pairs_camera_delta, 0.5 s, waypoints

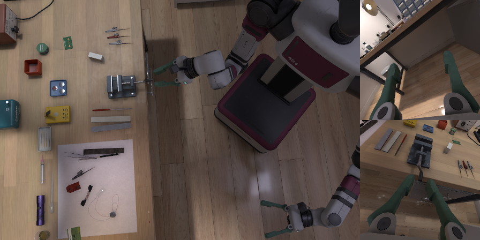R -73 -148 1067, -84 17 52, -8 -98 20, 28. L 314 361 1111, -100 5 8, -1 -87 49, 100. Camera 1822, 0 -20 -98

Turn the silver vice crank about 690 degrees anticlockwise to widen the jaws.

R: position x=-30 y=+4 z=+22 rotation rx=+0.0 ry=+0.1 rz=+0.0 | L: position x=+0 y=+0 z=+0
